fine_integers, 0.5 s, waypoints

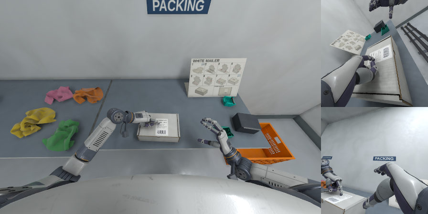R 348 -208 984, 59 74 -32, 50 -2 87, 96, tips 15 -11 123, 21 100 126, 4 104 126, -12 104 121, -28 103 103. L 439 77 874, 7 -20 -98, -33 92 -21, 0, tips 33 -78 94, 29 -112 120, 5 -40 64, -10 -38 59, -22 -37 54. Base. Head 0 53. Camera 122 1 1485, 60 0 -80, 0 -100 0
34767,-20776,98443,12622,20856,17328,9600,1468,-1090,12340,2081,9976,12606,419,10431,12556,-1232,10437,12122,-2780,10290,10296,43902,7707,87424,-5288,30419,-3213,0,3286,-7839,9425,2931,-11247,12033,514,-4007,6369,-999,-3753,5889,-2201,-3707,5438,0,0,0,-25,9243

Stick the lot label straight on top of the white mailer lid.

34912,-20813,98365,12642,20859,17335,9600,1476,-1083,12345,2094,10330,12529,425,10450,12554,-1226,10456,12117,-2765,10210,10332,44108,7698,88354,-5307,30488,-2961,0,3363,-7812,9402,2834,-10778,12211,513,-3939,6410,-1008,-3759,5883,-2181,-3709,5424,-6,11,-7,-54,9242
